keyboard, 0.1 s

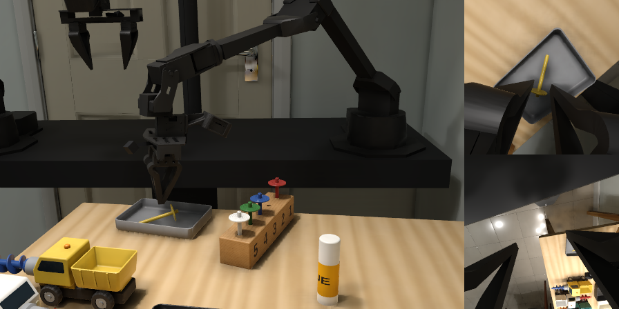R -246 95 952, 0 100 2, 99 0 -11, 66. L -124 297 759, -6 100 -8, -28 6 96, 23. Camera 349, -1 29 96, 100 2 0

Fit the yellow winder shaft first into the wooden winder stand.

L> f6
